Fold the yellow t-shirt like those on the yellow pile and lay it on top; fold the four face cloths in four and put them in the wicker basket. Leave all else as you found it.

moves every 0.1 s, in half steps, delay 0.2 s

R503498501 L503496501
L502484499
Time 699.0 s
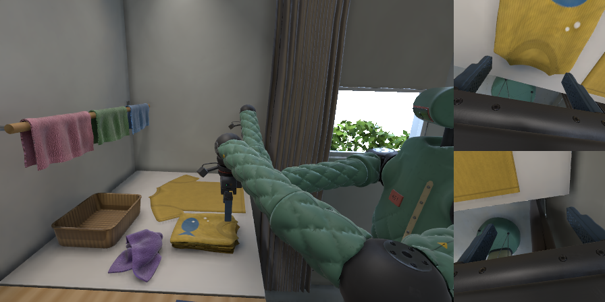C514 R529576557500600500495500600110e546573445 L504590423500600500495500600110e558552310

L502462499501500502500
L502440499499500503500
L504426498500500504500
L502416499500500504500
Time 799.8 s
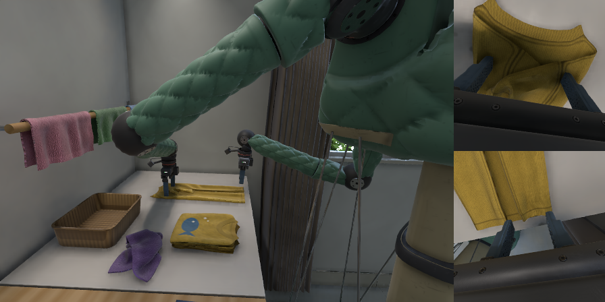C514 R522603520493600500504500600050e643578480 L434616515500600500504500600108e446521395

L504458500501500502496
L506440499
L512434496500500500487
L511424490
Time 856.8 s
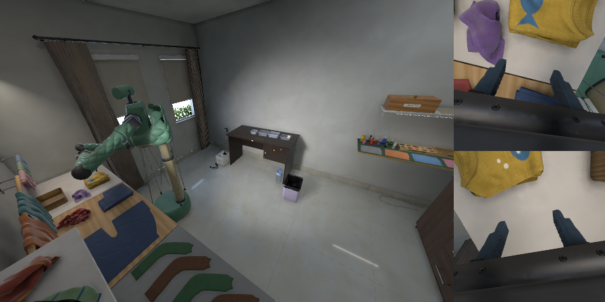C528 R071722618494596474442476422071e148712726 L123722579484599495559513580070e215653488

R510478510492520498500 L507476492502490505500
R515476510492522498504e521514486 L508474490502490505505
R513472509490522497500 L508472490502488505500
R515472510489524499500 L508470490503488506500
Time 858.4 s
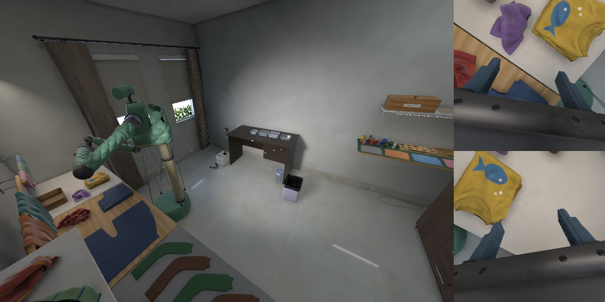C528 R081699628474587458405468494090e173726718 L129697568468594493521514597090e231646478

R516460520486536497500 L510456485502482508500
R515460522484538496503 L510456482502480508505
R515460522486538497500 L510458482502480508500e515484490
R515460522486538497500 L510458482504480509503
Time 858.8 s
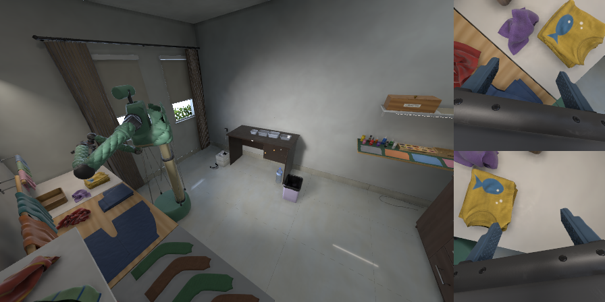C528 R084691632465583457407471521096e181729711 L130689564463592491507513599095e235643476

R516460520486536497500 L510458485504482509500
R516462520486536497505 L510458485504482509500
R515462522486534497500 L509458484503482506500
R515464522486532497500 L509460484503484506505
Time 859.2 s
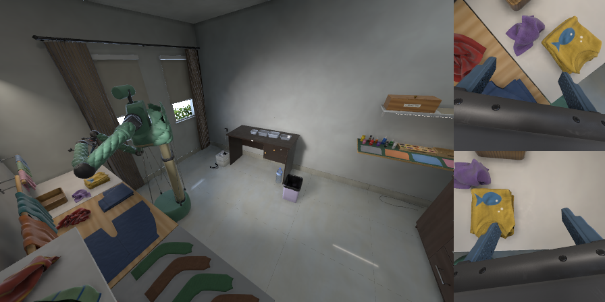C528 R087683636455580459415478548101e187730703 L132681560459590488493510599098e240640474

R515464522489532496500e514500449 L508460486502484508500
R514466521489532496504e513498448 L509462487502484508500
R515466519488532498500e510498453 L509462487502484508500
R512468520488530498500e509496459 L509464487503484506504
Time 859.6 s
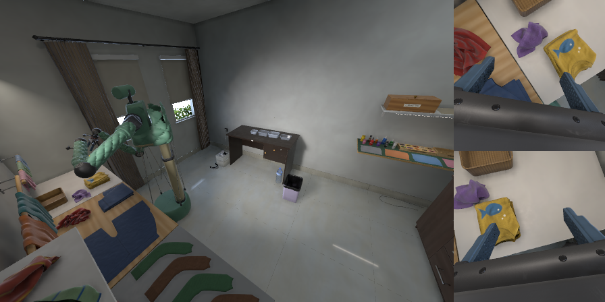C528 R090676639448577463429485568105e191730694 L134673556455588485480506598103e243638472

R513470518490528497500 L508466489502486505500
R513472518490526497504 L507468488502486505500
R512474516490524497500 L506472489502488505500
R509476516492522498500 L507474492502488505503
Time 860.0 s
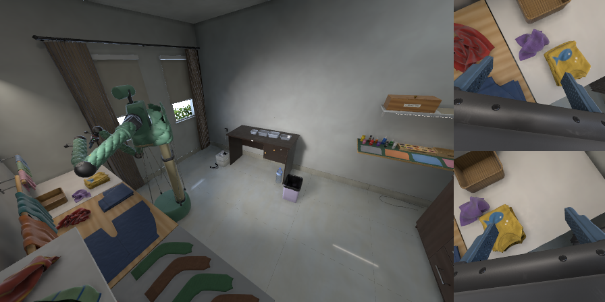C528 R092670643443576468444493583109e194730686 L136666553453587482470503595107e245635471

R510478515492520498500 L507476492502490505500
R511480513494518499500 L506478494503492504500
R507486508496510500500
R502494505 L504492502499498502500
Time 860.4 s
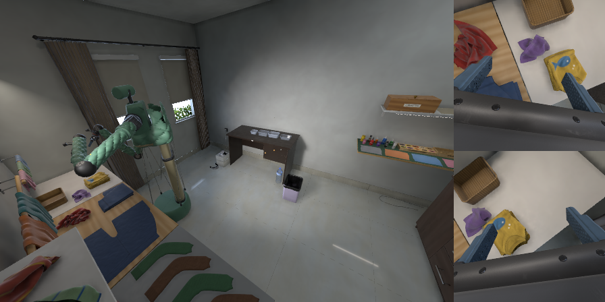C528 R094666645439575473458499591109e195729681 L137661550451585480462501593110e247634470

hold
hold
L500498504
hold
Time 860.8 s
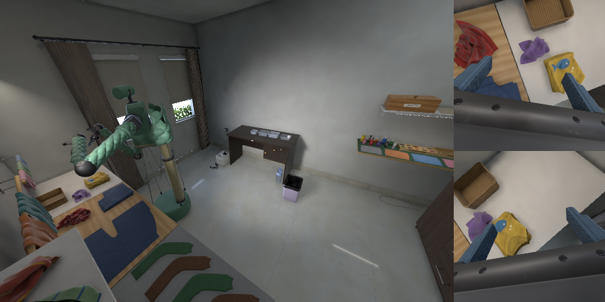C528 R095665646439574474461500592109e195729680 L137660549451585479461500592110e247634470

hold
L502496505
hold
hold
hold
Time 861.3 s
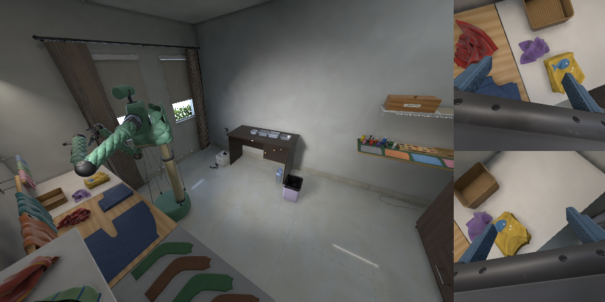C528 R095665646439574474460500592109e195729680 L137660550451585479461500592110e247634470

Re490500506
Re479502525 Le499494497
Re475502537
hold
hold
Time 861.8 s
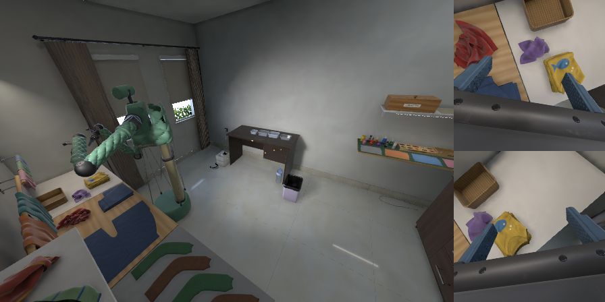C528 R095665646439574474460500592109e192729685 L137660550451585479461500592110e247633470

hold
hold
B499501503
B495504510
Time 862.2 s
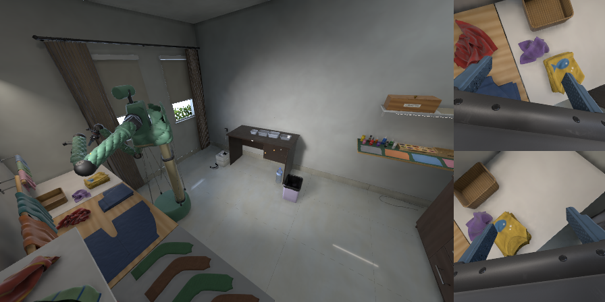C528 R095665646439574474460500592109e192729686 L137660550451585479461500592110e247633470

B490508520
L506496501 B486512531
B481516541
B476519551
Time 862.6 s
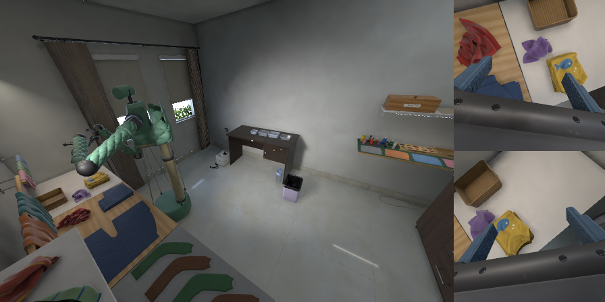C528 R097665641440574472458500591109e194729683 L141661546452585478458500591110e255633469

B472522559
B469525567
B465527574
B463528578
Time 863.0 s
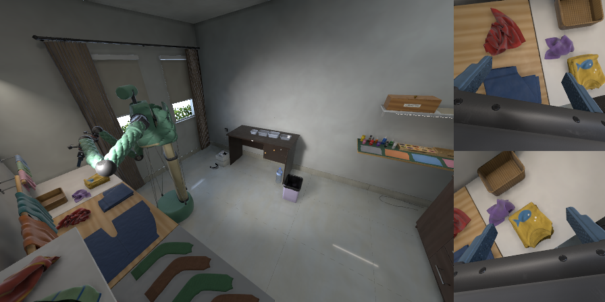C528 R117665610445574462444500583109e207729666 L176660524456585470444500583110e308633467

B461530582
L501496507500500500500 B461530583
B460531585
B460530583
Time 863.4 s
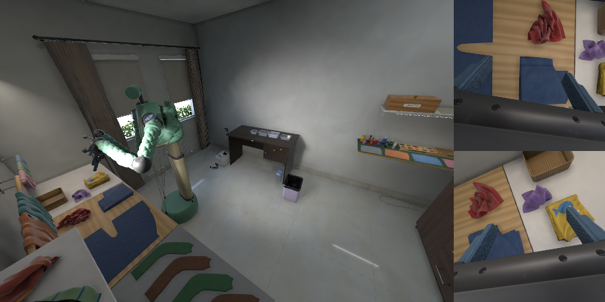C528 R151665575455574451427500568109e227729649 L229660504464585461427500568110e370633478

L495496504 B460530583
B462528579
B464527575
B467526569
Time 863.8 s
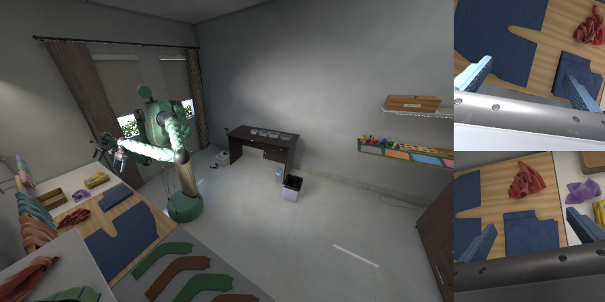C528 R195665547467574442413500549109e250729637 L287660497474585454413500549110e429633504

B472523560
B475520554
B480516543
B484513534
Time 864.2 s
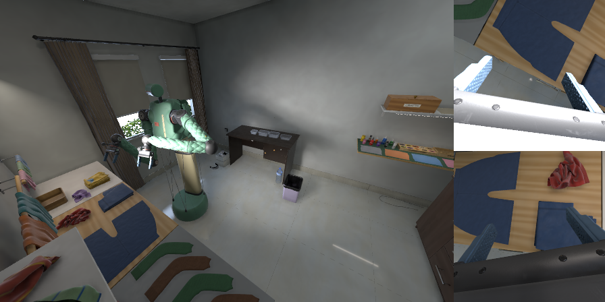C528 R231665534478574437406500533109e266729632 L330660500482585450406500533110e462633527

B489509524
B494505513
B499502506
B501502506
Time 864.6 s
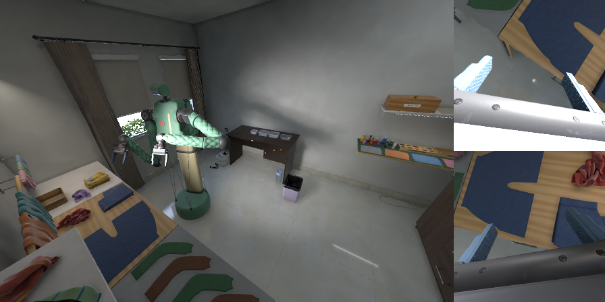C528 R253665529485574435403500522109e278729630 L356660506488585448403500523110e484633547

B504503511
B506506517
B507508524
B508510531
